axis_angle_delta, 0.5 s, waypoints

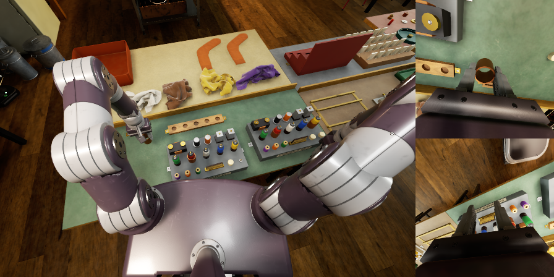R 269 -450 231, 1 -1 -100, -1 100 -1, 41. L 402 298 126, 0 1 -100, -27 96 1, 39. Base. Head 0 62. Camera 6 0 866, 47 0 -88, 0 -100 0

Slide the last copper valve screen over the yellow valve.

right position: 0.0 -0.1 0.0
left position: 0.3 -19.4 3.4; rotation: -0.97 -0.25 0.00 0.6; gripper: 2.9
base: 0.0 0.0 0.0
head: -0.1 0.0
